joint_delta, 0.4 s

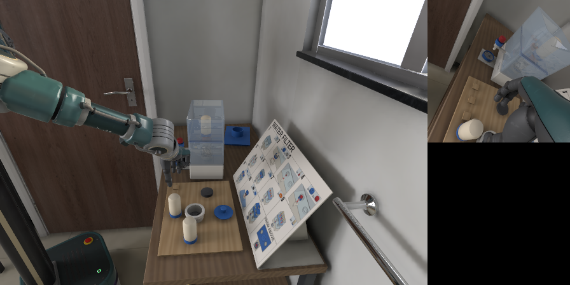R joints 9 92 -42 87 139 -40 -81, 407 -474 163, 0 0 -100, 72 69 0, 53, tips 14 13 125, 24 81 125, 6 81 126, -10 40 66, -21 39 59. Torso joints 795. Base. Camera 138 -1043 628, 53 70 -49, 80 -60 0

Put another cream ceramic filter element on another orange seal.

R491450488449504487432501t500500500i500500500m500500500r500500500l500501499 B500500500
